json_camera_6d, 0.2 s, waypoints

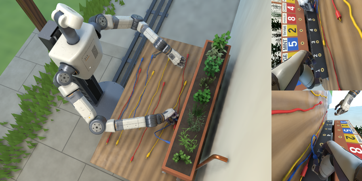R 271 192 1421, 76 51 42, 38 -86 36, 2, tips 19 34 107, 18 57 109, 6 45 63, -10 43 56, -22 42 51. L 336 -206 1536, 78 6 63, -29 -85 43, 16, tips 17 -25 107, 17 -69 108, 6 -43 74, -10 -40 66, -21 -39 60. Base. Camera 1422, -10 -42 -90
{"right": {"position": [0.271, 0.192, 1.421], "rotation": [-0.537, 0.112, 0.836, 0.376, -0.856, 0.356], "gripper": 0.002, "thumb": [0.019, 0.034, 0.107], "index": [0.018, 0.057, 0.109], "middle": [0.006, 0.045, 0.063], "ring": [-0.010, 0.043, 0.056], "little": [-0.022, 0.042, 0.051]}, "left": {"position": [0.336, -0.206, 1.536], "rotation": [-0.560, 0.518, 0.647, -0.289, -0.854, 0.434], "gripper": 0.016, "thumb": [0.017, -0.025, 0.107], "index": [0.017, -0.069, 0.108], "middle": [0.006, -0.043, 0.074], "ring": [-0.010, -0.040, 0.066], "little": [-0.021, -0.039, 0.060]}, "base": [0.000, 0.000, 0.000]}

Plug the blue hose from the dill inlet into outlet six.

{"right": {"position": [0.270, 0.193, 1.421], "rotation": [-0.536, 0.112, 0.837, 0.378, -0.854, 0.356], "gripper": 0.000, "thumb": [0.021, 0.061, 0.087], "index": [0.025, 0.030, 0.086], "middle": [0.006, 0.045, 0.062], "ring": [-0.010, 0.043, 0.056], "little": [-0.022, 0.042, 0.051]}, "left": {"position": [0.337, -0.205, 1.537], "rotation": [-0.561, 0.517, 0.646, -0.289, -0.854, 0.433], "gripper": 0.016, "thumb": [0.017, -0.025, 0.107], "index": [0.017, -0.068, 0.108], "middle": [0.006, -0.043, 0.075], "ring": [-0.010, -0.040, 0.065], "little": [-0.021, -0.039, 0.060]}, "base": [0.000, 0.000, 0.000]}
